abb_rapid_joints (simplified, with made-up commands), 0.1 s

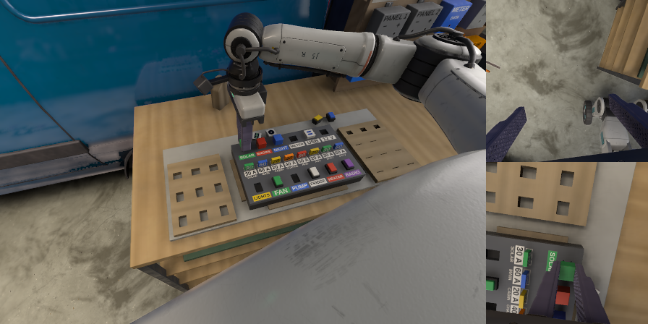R joints 76 45 -78 99 -99 94 156, 472 -217 75, 0 0 -100, 98 -21 0, 21. L joints 121 79 -92 111 -73 114 -133, 349 400 276, 0 0 -100, 20 -98 0, 128. Torso joints 285. Base. Head -28 53. Camera 135 -34 504, 53 -28 -80, -47 -88 0
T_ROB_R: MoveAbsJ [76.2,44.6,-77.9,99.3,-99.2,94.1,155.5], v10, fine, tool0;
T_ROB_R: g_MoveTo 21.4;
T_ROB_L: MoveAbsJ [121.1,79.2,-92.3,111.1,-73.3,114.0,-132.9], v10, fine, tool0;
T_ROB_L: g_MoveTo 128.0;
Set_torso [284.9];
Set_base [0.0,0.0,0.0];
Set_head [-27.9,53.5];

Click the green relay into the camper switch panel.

T_ROB_R: MoveAbsJ [75.4,44.6,-78.3,99.3,-99.8,93.2,155.5], v50, fine, tool0;
T_ROB_R: g_MoveTo 0.0;
T_ROB_L: MoveAbsJ [121.0,79.1,-92.4,111.0,-73.3,114.0,-132.9], v10, fine, tool0;
Set_head [-28.0,53.5];
